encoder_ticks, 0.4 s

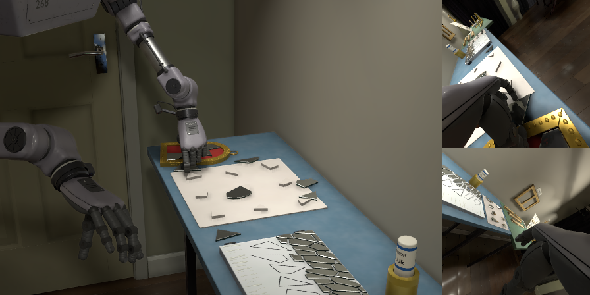R joints -34 8 132 159 47 -168, 331 -243 971, 25 -33 -91, 96 -1 27, 96, tips 15 -12 123, 26 105 124, 5 106 125, -16 106 122, -40 102 103. L joints -54 47 103 69 -26 -64, 92 448 811, -10 16 -98, -64 74 19, 34, tips 15 -13 112, 24 -79 112, 5 -43 74, -11 -40 66, -27 -38 60. Torso joints 702. Base. Camera 906 -954 1539, -41 83 -38, 90 45 -1
1656,2144,3548,3855,2588,137,96,15,-12,123,26,105,124,5,106,125,-16,106,122,-40,102,103,1431,2579,3215,2836,1748,1321,34,15,-13,112,24,-79,112,5,-43,74,-11,-40,66,-27,-38,60,702,0,0,2048

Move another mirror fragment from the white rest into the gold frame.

1656,2144,3548,3855,2589,137,96,15,-12,123,26,105,124,5,106,125,-16,106,122,-40,102,103,1433,2580,3211,2845,1745,1308,27,15,-17,109,24,-74,110,5,-43,74,-11,-40,66,-27,-38,60,702,0,0,2048
